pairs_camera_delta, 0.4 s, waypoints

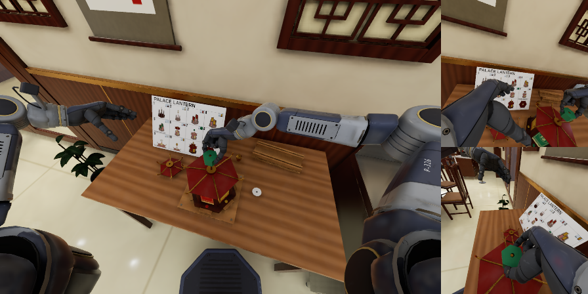R -36 30 551, -34 83 44, -70 -54 47, 28, tips 14 17 124, 14 74 125, 7 45 63, -10 43 56, -22 42 51. L -319 -73 511, 78 48 40, -15 76 -63, 96, tips 15 12 123, 21 -106 124, 4 -106 125, -13 -107 122, -28 -104 102. Base. Camera 736, 0 -64 -77

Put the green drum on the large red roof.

R: position x=+0 y=+33 z=+42 rotation rx=+0.0 ry=-0.4 rz=+0.3 grip=-15 thumb thumb_x=+1 thumb_y=+18 thumb_z=-4 index index_x=+2 index_y=-17 index_z=-3 middle middle_x=+0 middle_y=+0 middle_z=+0 ring ring_x=+0 ring_y=+0 ring_z=+0 little little_x=+1 little_y=+0 little_z=+0 | L: position x=+0 y=-1 z=+0 rotation rx=+0.1 ry=+0.0 rz=+0.0 | base forward=+0 left=+0 turn_left=+0.0
